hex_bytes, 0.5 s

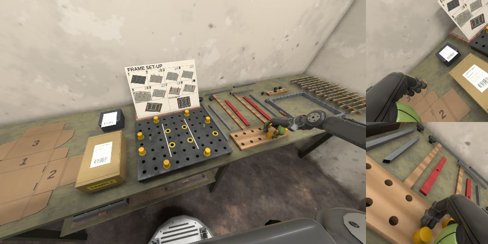R 482 523 433, -1 100 0, -34 0 94, 35, tips 15 22 124, 23 72 125, 6 72 125, -10 40 66, -21 39 59. L -473 211 120, 0 100 0, 18 0 -98, 96, tips 15 12 123, 21 -106 124, 4 -106 125, -13 -107 122, -28 -104 102. Base. Head -10 45. Camera 1390, 0 71 71, 100 0 0

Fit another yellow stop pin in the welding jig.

805802800800800800DCE80486F80080078580480477D80A800800800800800800800800800800800800000800800800800800800800800800800800800800800800800800800800800
